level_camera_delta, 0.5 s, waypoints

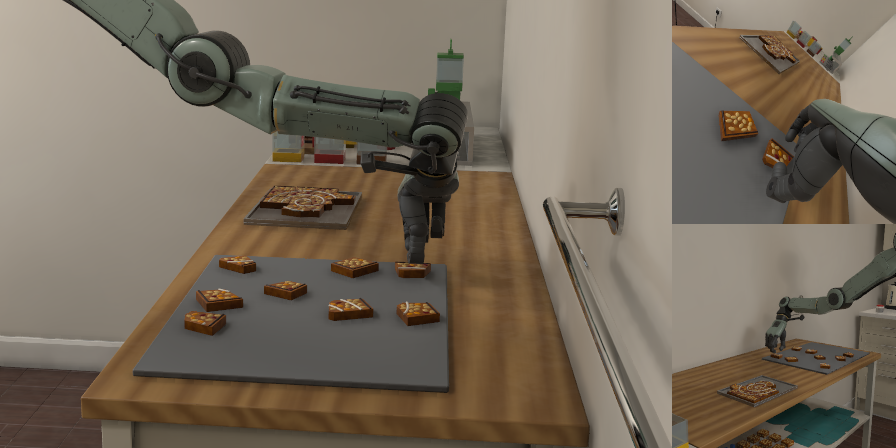R 127 476 1550, 0 100 0, 1 0 100, 25, tips 23 25 129, 23 87 131, 8 52 89, -13 49 80. Base. Camera 513, 0 26 96, 100 -1 0

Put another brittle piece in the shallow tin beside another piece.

R498517502500500500499t500500500i500500500m500500500r500500500 B500500500
